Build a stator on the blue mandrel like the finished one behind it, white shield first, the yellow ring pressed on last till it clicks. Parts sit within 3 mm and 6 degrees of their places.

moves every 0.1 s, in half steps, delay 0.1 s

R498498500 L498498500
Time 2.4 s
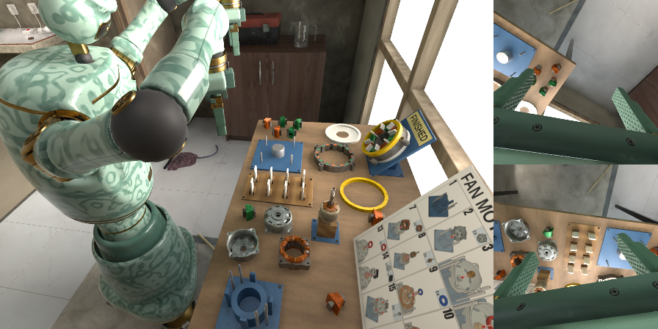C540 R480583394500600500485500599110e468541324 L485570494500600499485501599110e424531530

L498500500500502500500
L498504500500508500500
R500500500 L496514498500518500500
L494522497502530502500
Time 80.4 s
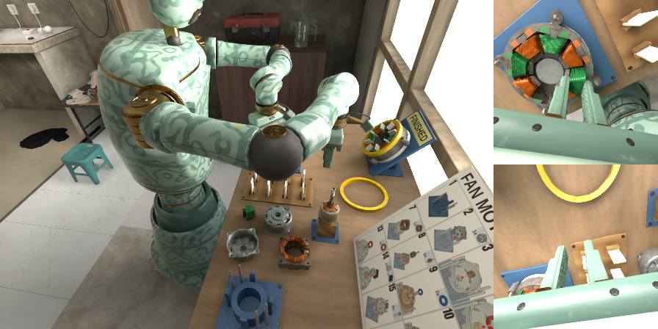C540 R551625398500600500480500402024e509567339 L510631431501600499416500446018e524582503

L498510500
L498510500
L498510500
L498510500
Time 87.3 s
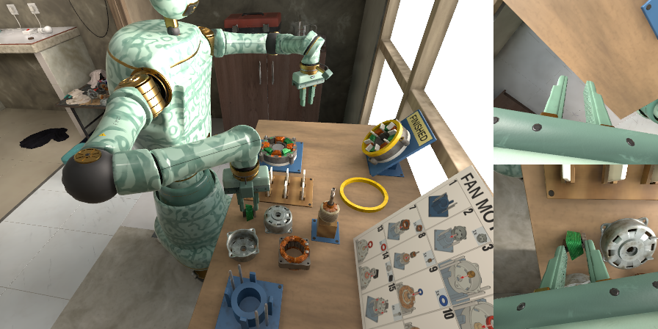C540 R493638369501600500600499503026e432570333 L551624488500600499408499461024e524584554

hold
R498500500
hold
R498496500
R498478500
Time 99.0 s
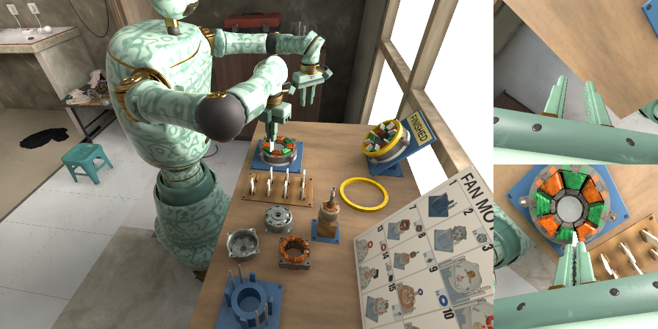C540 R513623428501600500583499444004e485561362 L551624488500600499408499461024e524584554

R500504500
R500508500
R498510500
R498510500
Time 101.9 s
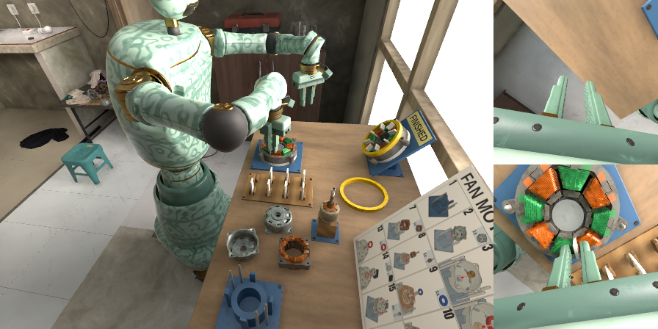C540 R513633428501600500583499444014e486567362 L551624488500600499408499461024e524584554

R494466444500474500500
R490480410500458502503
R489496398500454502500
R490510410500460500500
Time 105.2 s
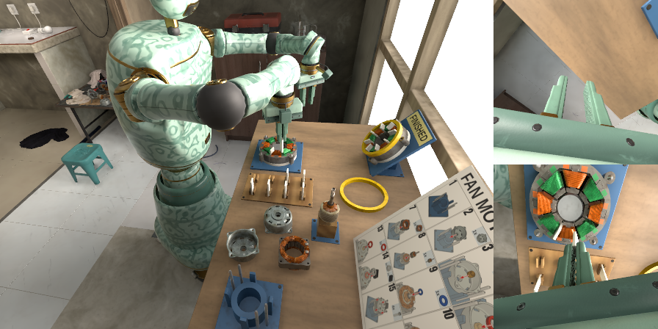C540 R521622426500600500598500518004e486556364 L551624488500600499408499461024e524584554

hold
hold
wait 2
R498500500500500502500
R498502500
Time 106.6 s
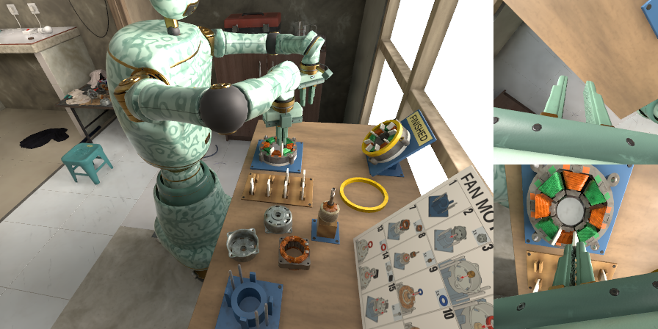C540 R521626426499600501598501519004e487558364 L551624488500600499408499461024e524584554

R500510500
R498512500
R498512500
R498510500
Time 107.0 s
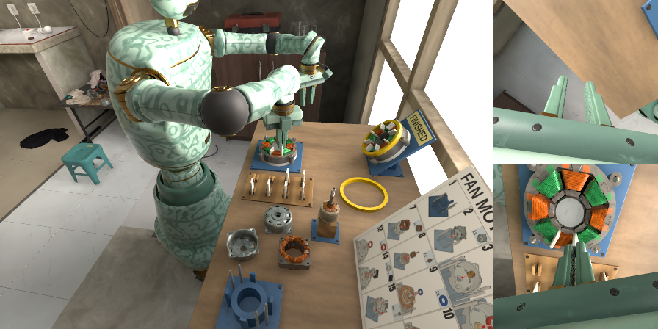C540 R521629426499600501598501519004e487559364 L551624488500600499408499461024e524584554

R500510500
R500510500
R500510500
R498510500
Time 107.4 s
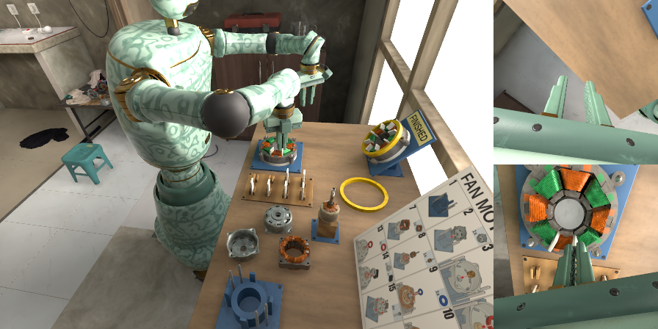C540 R521631426499600501598501519004e487561364 L551624488500600499408499461024e524584554

R498512500
R498512500
hold
R500502500
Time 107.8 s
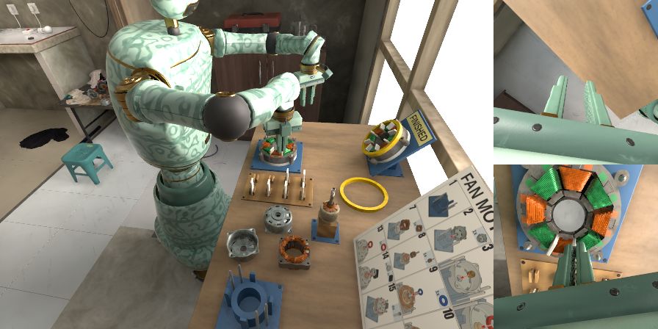C540 R521634426499600501598501519004e488562364 L551624488500600499408499461024e524584554

hold
hold
R500502500500500500510
hold
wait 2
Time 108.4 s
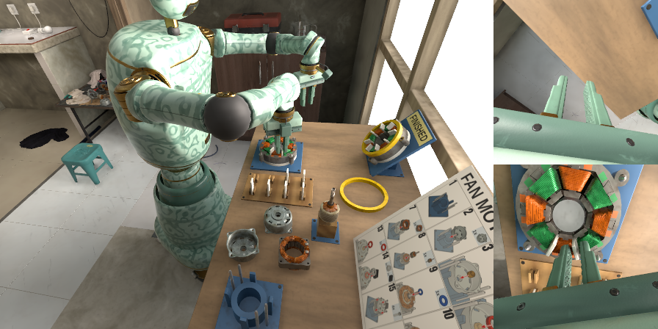C540 R521634426499600500598501519013e488562365 L551624488500600499408499461024e524584554

R498494499
R499478496
R500462485500506500500
R503466448500524498500
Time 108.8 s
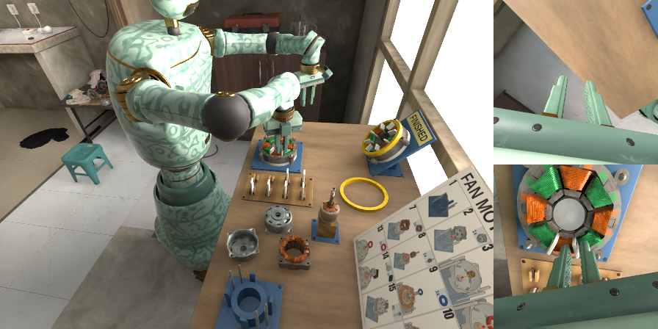C540 R521632426499600501598501519014e487562364 L551624488500600499408499461024e524584554

R506480408500542498503
R506496393500546500500
R507506403500542500500
R505518437500530498500
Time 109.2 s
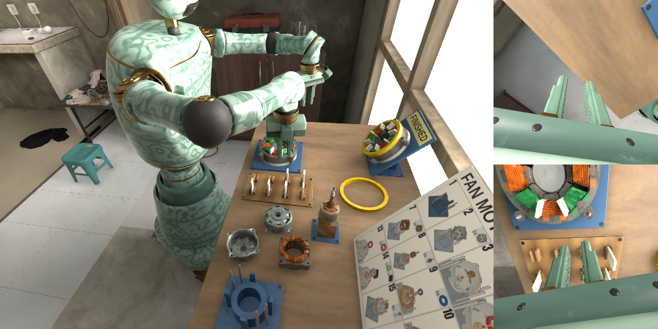C540 R522628410500600501600500494017e478560354 L551624488500600499408499461024e524584554

R504522466498516499500
R501514487498506500500
hold
R498500500
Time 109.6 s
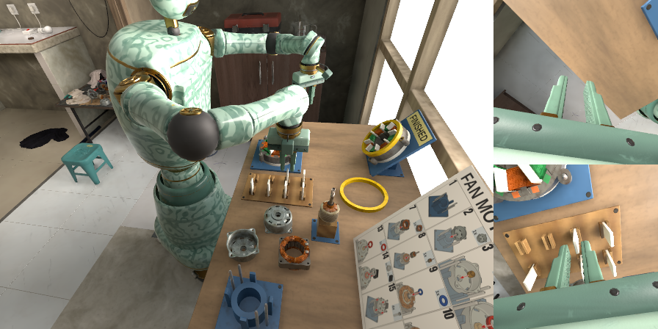C540 R523631401500600500598500480017e473562350 L551624488500600499408499461024e524584554

hold
hold
R500506500
R500514500
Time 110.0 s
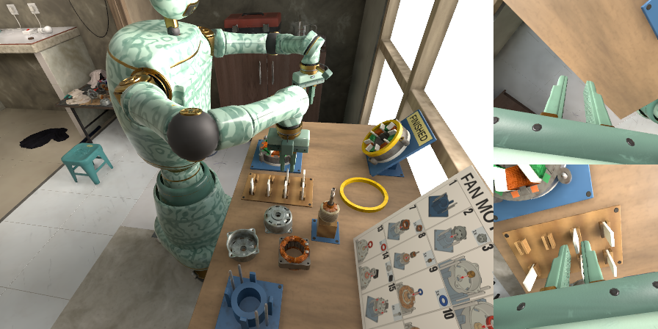C540 R523632401500600500598500480017e473562350 L551624488500600499408499461024e524584554

R500516500
R498514500
hold
R499502502500498500483
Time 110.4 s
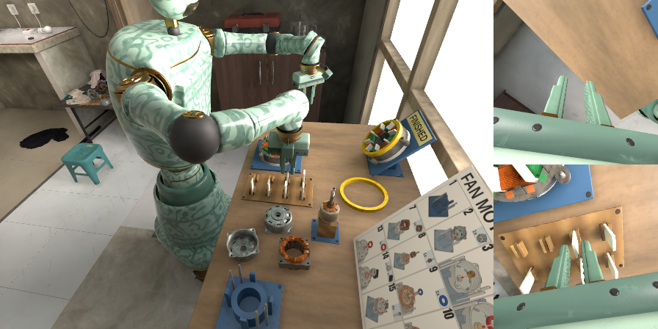C540 R523635400500600500598500480017e474564350 L551624488500600499408499461024e524584554

hold
R500498500
hold
R498494500
R498478500
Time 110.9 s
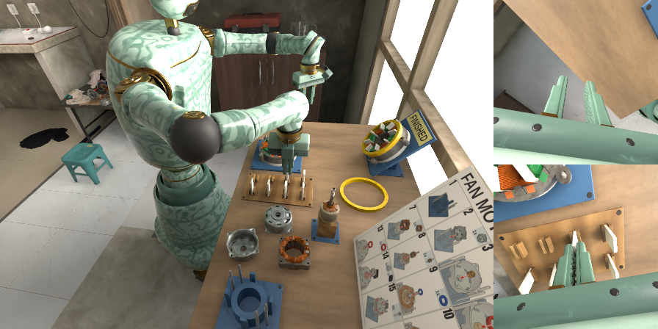C540 R523635401500600500598500480004e474564350 L551624488500600499408499461024e524584554

R499460502
R499444504500502500500
R500438516500504500500
R501446547500512500500
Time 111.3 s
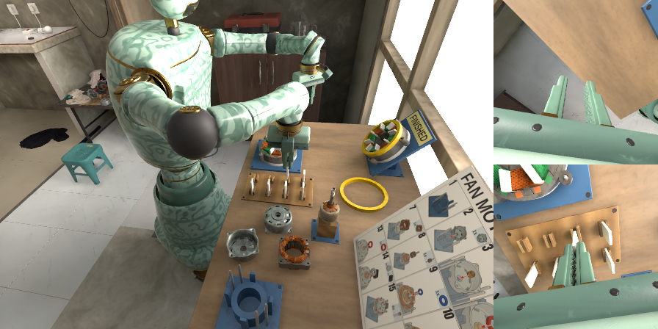C540 R523628401501600500598500480004e473560350 L551624488500600499408499461024e524584554

R503460578500520500500
R503478602500526500500
R503492613500528500500
R502498617502530500500
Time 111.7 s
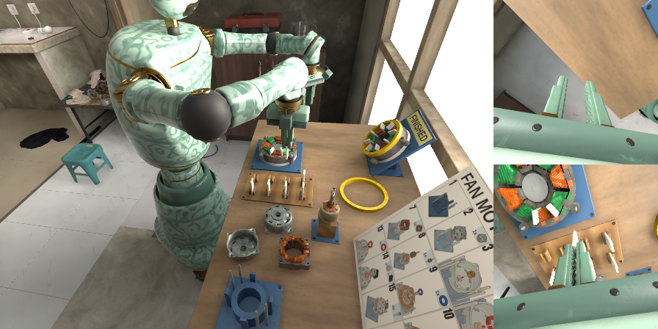C540 R524619416500600500595500467004e481556358 L551624488500600499408499461024e524584554

R503500613502528500500
R502506598502524500500
R501510578502520500500
R501516547502512500500
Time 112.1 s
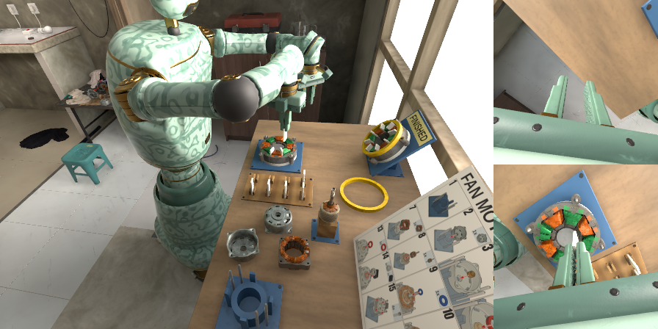C540 R525619439500600500586500449004e493558374 L551624488500600499408499461024e524584554

R502516524500506498500
R500512508
hold
hold
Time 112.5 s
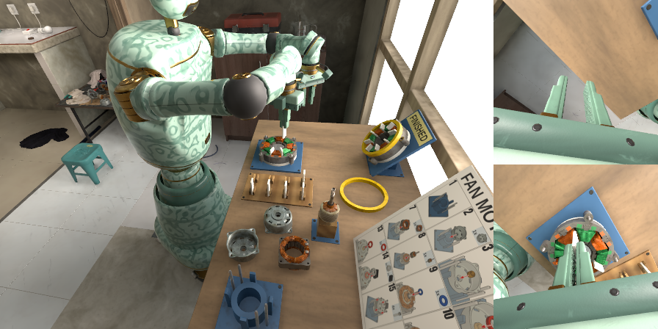C540 R525622446501600500583500444004e496560380 L551624488500600499408499461024e524584554

hold
R498498500502500501500
hold
R500500500502500501500
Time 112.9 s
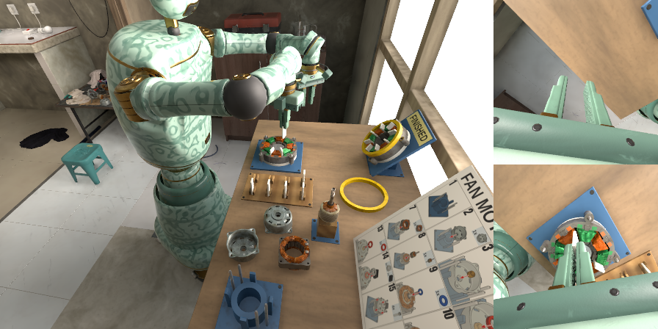C540 R525622446500600501583501444004e496560379 L551624488500600499408499461024e524584554

R500502500
R500504500
R498508500
R498510500
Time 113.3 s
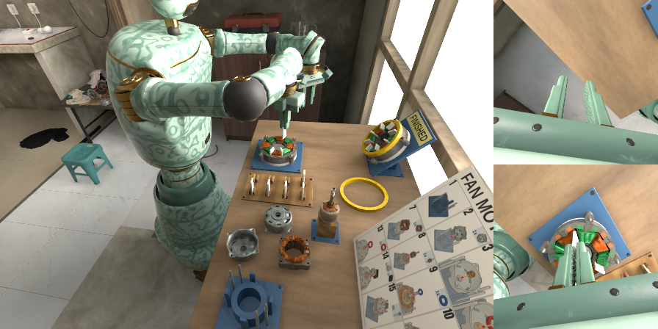C540 R525623446500600502583501444004e496561379 L551624488500600499408499461024e524584554

R498512500
R498512500
R498510500
R500510500
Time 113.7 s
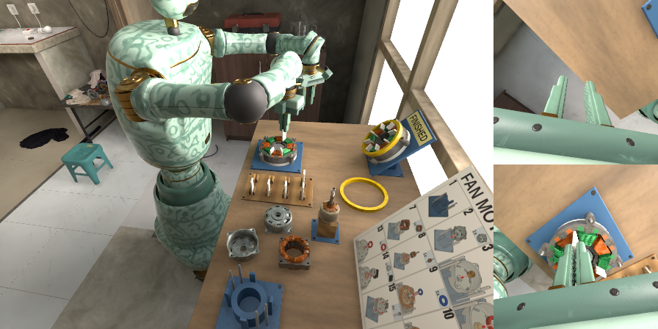C540 R525626446500600502583501444004e497562379 L551624488500600499408499461024e524584554

R500510500
R498510500
R498510500
R498512500
